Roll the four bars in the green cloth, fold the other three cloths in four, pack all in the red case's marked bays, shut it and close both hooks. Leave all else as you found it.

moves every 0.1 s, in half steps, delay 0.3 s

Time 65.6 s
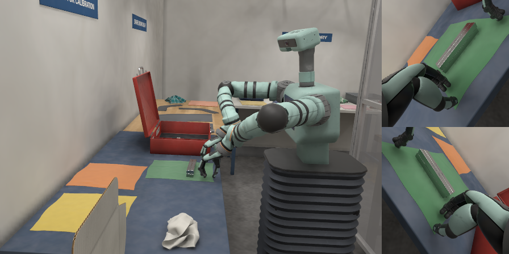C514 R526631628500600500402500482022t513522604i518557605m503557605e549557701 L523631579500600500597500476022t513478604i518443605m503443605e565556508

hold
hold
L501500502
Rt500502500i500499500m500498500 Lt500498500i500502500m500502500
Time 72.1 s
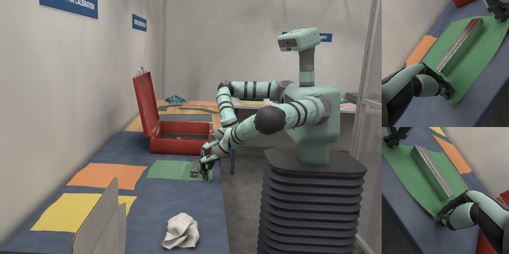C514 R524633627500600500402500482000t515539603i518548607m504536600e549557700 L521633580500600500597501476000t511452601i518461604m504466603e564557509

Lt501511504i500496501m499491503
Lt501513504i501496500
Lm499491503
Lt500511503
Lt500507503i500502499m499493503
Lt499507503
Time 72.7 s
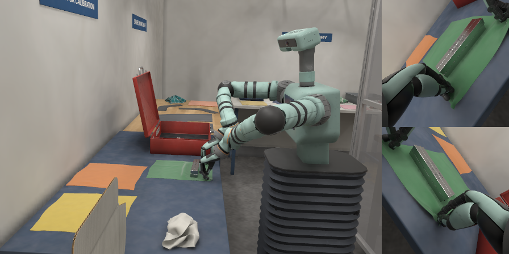C514 R524633627500600500402500482000t515539603i518548607m504536600e549557700 L521633580500600500597501476000t511453602i519458605m504466601e564557509

Li501501500m498494503
Rt502527484i497474487m500499500 Lt498511503i501500500m498493503
Rt501521489i498478490m500501501 L503490501501500502500t498513503i501497501m498492504
Rt500516492i498481492m500502502 L503486501500500504500
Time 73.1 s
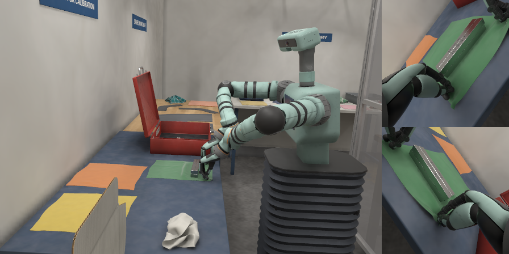C514 R524633627500600500402500482000t515539603i518548607m504536600e549557700 L521633580500600500597501476000t512453602i519459604m504465601e564557509

Rt499513494i498483493m500503502 L502488499t497518503i501492501m498488503
Rt499511495i498484494 L504494500501500502500t497514503i502495501m498490503
Rt499509496i498486495m500503502 L507496501t497520503i501490501m499485503
Rt499508497m500503502 L507496501501500502500t497513503i501495501m499493503
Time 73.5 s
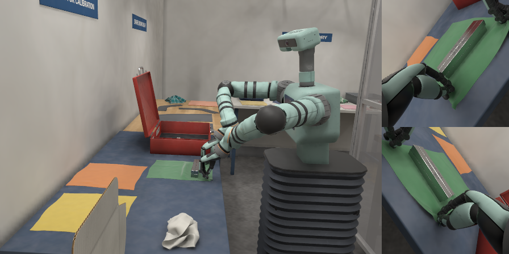C514 R524633627500600500402500482000t515539603i518549607m504536601e549557700 L521632580498600501597502476000t512454602i520458604m503464601e564557509

Ri499487496 L505496502t499511501i499493500m501491501
Rt499507498 L505496502499500503500t501504500i499497500m501496500
Ri500488496m500504502 L505496502t502508500i499493500m501492500
Rm500503502 L505498502i499494501
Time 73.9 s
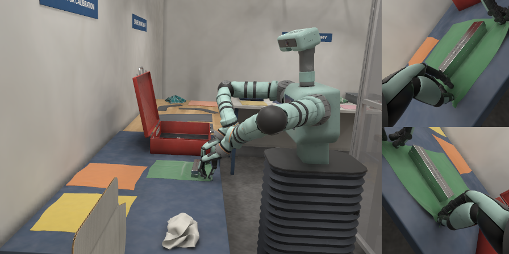C514 R524633627500600500402500482000t515539603i518549607m504537602e549557700 L522632579497600501597503476007t510470604i522450605m502451604e565557508

Ri499488496 Lt501505500i499495500
Rt498506497 Li498497500
Lt501501500i498499500
hold
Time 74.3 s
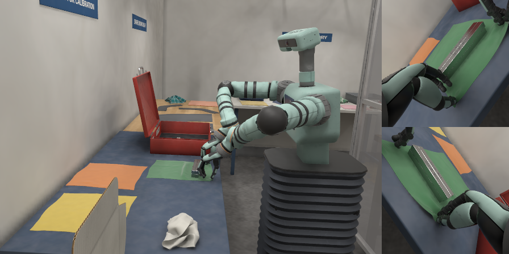C514 R524633627500600500402500482000t515538604i519549607m504538603e549557700 L522632580496600501597504476022t511478605i521444605m503443605e565557508

Rt499507498 Lt501500500m501500500
hold
hold
hold
hold
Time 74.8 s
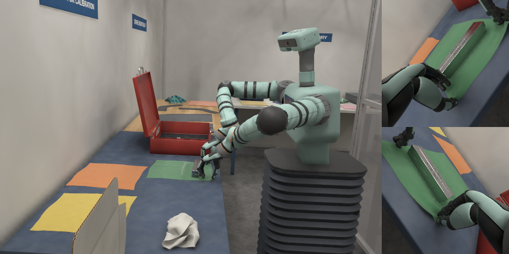C514 R524633627500600500402500482000t515538604i518548607m504538603e549557700 L522632580496600501597504476026t512480605i518441605m503442605e565557508

hold
hold
hold
hold
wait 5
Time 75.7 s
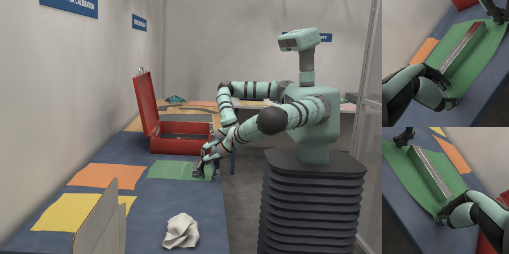C514 R524633627500600500402500482000t515538604i518549607m504538603e549557700 L522632580496600501597504476026t512480604i518441605m504442605e565557508

hold
hold
hold
hold
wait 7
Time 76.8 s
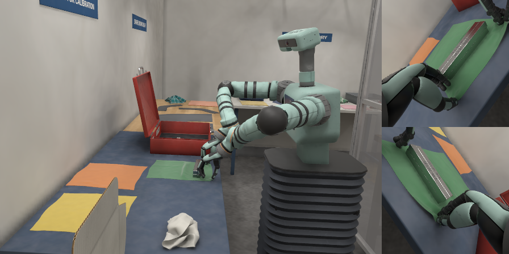C514 R524633627500600500402500482000t515538604i518549607m504538603e549557700 L522632580496600501597504476026t512480604i518441605m504442605e565557508

hold
hold
hold
hold
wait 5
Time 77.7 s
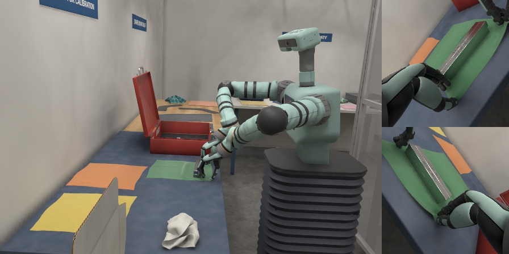C514 R524633627500600500402500482000t515538604i518549607m504538603e549557700 L522632580496600501597504476026t512480604i518441605m504442605e565557508

L502482499t500502500i500499500m500498500
R503498501t499505498i499489496m500503501 L501466497t500503500i500498500m500497500
Rt498497500i500496498m500508502 L501462497500498500500t500505500i500495500m500495500
R503496501t498496500m500507502 L501466497499496498500t501502500i500498500m500498500
R503494503t498490500i500502498m500512502 L502474499t501506500i500495500m500494500
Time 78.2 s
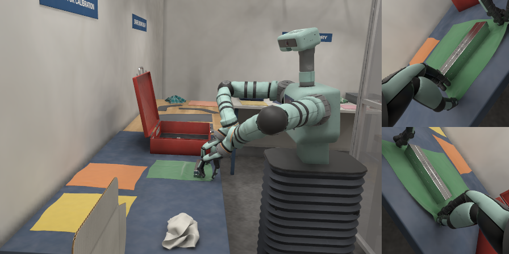C514 R524633627500600500402500482000t515538604i518549607m504538603e549557700 L522631580496600501597504476026t512480604i518441605m504442605e565556508

R503492503t498494501i499500499m499506502 L501484504499498498500t500502500i500498500m500498500
R504484505t499491500i499506499m499509501 L499490509499496498500t500507500i500493500m500493500
R502476510t500496500i500503500m500503500 L500492511t500502500i500498500m500499500
R502470516t500493500i500507500m500507500 L498492512500498500500t500507500i499494500m500494500
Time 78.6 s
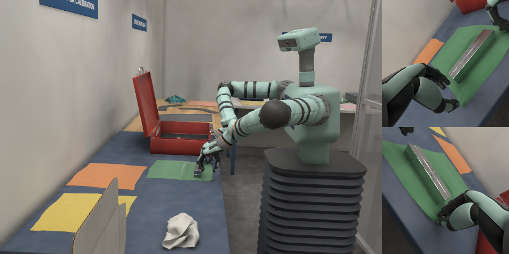C514 R524633627500600500402500482000t513534604i518547606m504546605e549557700 L522624579497600500597503478034t513484604i518437606m504437605e567552507

R502466521t500494500i500508500m500506500 L498494516500496500500t500502500i499499500m500498500
R500466526i500506500m500505500 L496496523499496498500t500507500i500493500m500493500
R498468533i500503500m500502500 L494496533499494498500t500502500i500498500m500498500
R499466539 L490498545500494500500t500507500i500493500m500493500
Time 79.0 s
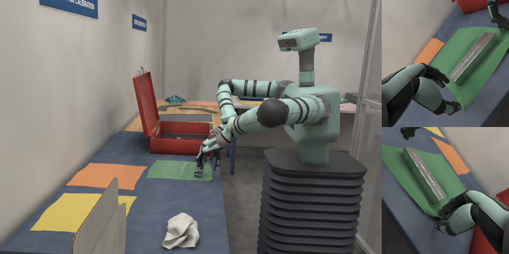C514 R524629629500600500402500482014t512526604i518553605m503553605e549554702 L522622580498600500598502480044t513489605i518432606m504432605e565552508

R498468544i500499500 L487500555500494500500t500503500i500498500m500498500e456506552
R497474542 L487498559499492498500t500507500i500493500m500493500
R499478535 L487496559499492498500t500503500i500497500m500497500
R502486521 L489498552t500506500i500494500m500494500
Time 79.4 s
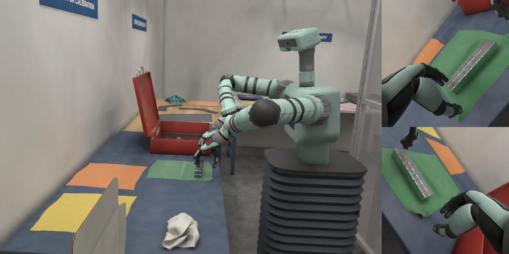C514 R524622636500600499402500482024t512521604i518558605m503558605e552548709 L520622587499600500599501484055t512494605i518427606m504427605e559553515

L492498540501496502500
L497498520
L500496506
hold
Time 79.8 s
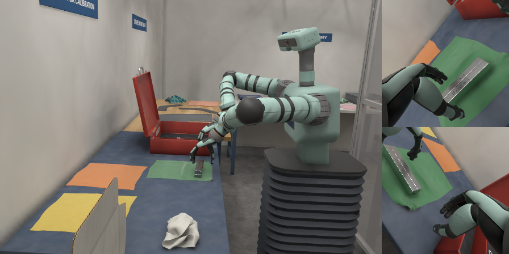C514 R523618643500600499402500482024t512521604i518557605m503558605e556545716 L517623600500600499599500489067t512500605i518421606m503421605e550554527

hold
L502498499
hold
L502498499
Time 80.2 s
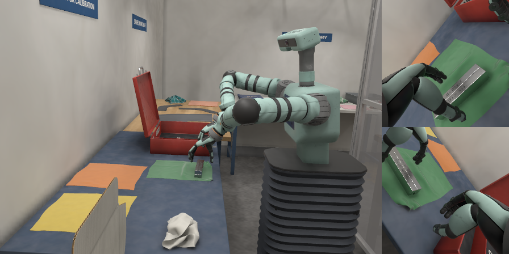C514 R523618643500600500402500482024t512521604i518557605m503558605e556545716 L516623602499600500600501490073t512503605i518418606m503418605e549555530

L502498499
L502498499
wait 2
L503508501t500498500m500501500
L503522501t500494501i500503500m500503500
L501530502t500499500i500499500m500501500
L501532502t500496500i500502500m500502500
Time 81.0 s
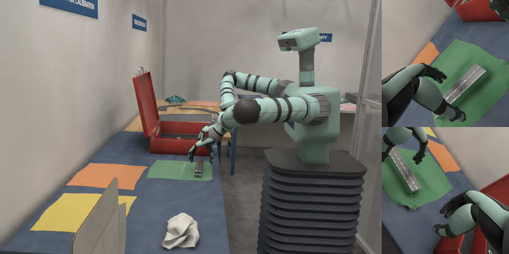C514 R523618643500600500402500482024t512521604i518557605m503558605e556545716 L516623602499600500600501490073t512503605i518418606m503418605e549555529

L501530504t500502499i500500499m500499500
L503524503
L503512501500500500500
hold
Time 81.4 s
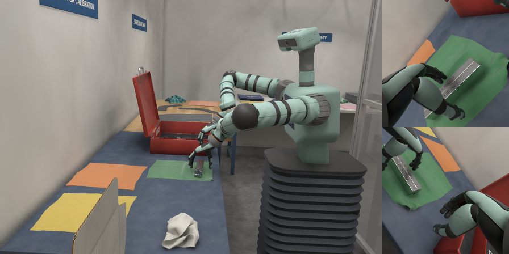C514 R523618643500600500402500482024t512521604i518557605m503558605e556545716 L516630602500600500600500490067t513499605i518419606m503420605e548560530

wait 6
Lt500497500i500503500m500501500
L502496499t501490501i500508501m500503500
Lt500495500i500505500m500505500
L503496501t500494500i500505500m500503500
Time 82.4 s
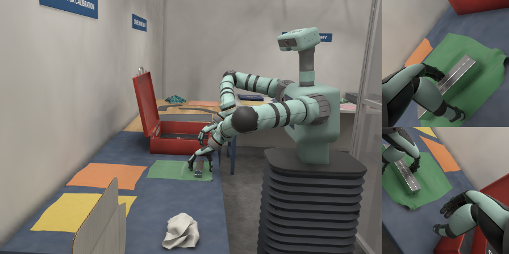C514 R523618643500600500402500482024t512521604i518557605m503558605e556545716 L516633603500600500600500490070t512502604i518419605m503419605e548562531

Lt500486499i500510500m500506500
Lt500501500i500499500m500502500
Lt500502500i500499500m500502500
Li500497500m500502500
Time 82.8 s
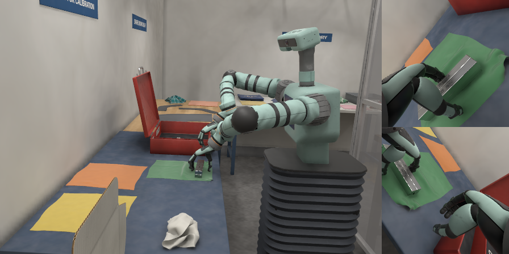C514 R523618643500600500402500482024t512521604i518557605m503558605e556545716 L516633603500600500600500490057t513494604i518427605m504423605e548562531

Lt500499500i500503500m500503500
Lt500497500i500502500m500501500
Lt501488499i500508500m500503500
Lt500497500i500502500m500501500
Lt500490499i500507499m500505499
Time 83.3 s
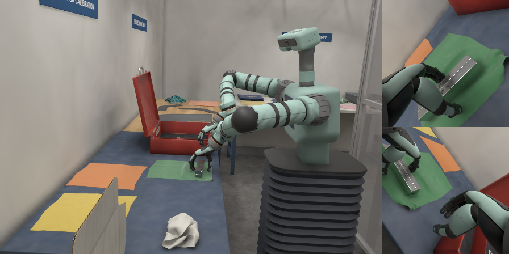C514 R523618643500600500402500482024t512521604i518557605m503558605e556545716 L516633603500600500600500490053t513493605i518428605m504427605e548562531

Lt499502500i500501500m500502500
Lt500498500i500502500m500501500
Lt500491499i500507500m500503500
Lt500500501i500501500m500505500
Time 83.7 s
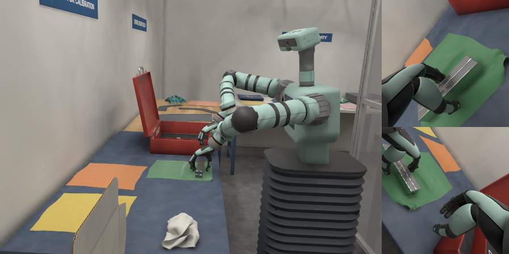C514 R523618643500600500402500482024t512521604i518557605m503558605e556545716 L516633603500600500600500490042t513486604i518434605m504430605e548562531

Lt500501500i500501500m500502500
Lt500502500m500501500
hold
Lt500492499i500505499m500502500
